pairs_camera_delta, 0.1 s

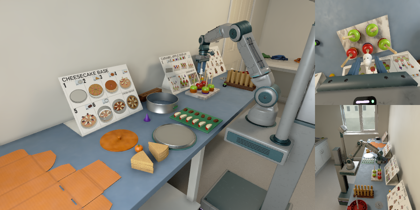R 336 -265 1498, -3 91 42, -78 24 -58, 42. Base. Camera 544, 3 -91 -42

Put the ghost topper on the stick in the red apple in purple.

position x=+0 y=+1 z=+0 rotation rx=+0.0 ry=+0.0 rz=+0.0 | base forward=+0 left=+0 turn_left=+0.0
